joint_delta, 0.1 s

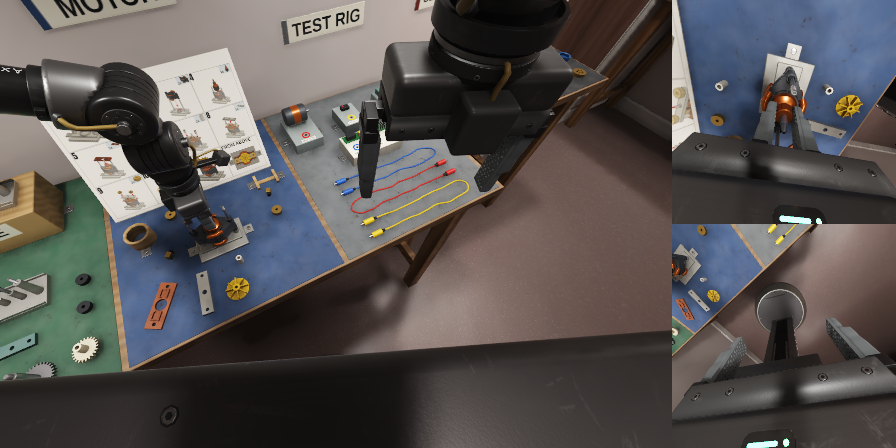R joints 137 21 -82 135 -70 47 -144, 299 -107 404, 0 0 -100, 0 -100 0, 110. L joints 103 33 -122 113 -64 1 -79, 475 253 95, 0 0 -100, -91 -40 0, 21. Torso joints 794. Base. Camera 120 -4 622, 52 -4 -85, -7 -100 0

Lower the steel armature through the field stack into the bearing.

R500500500501500500501500 L497501500500501496499492 B500500500
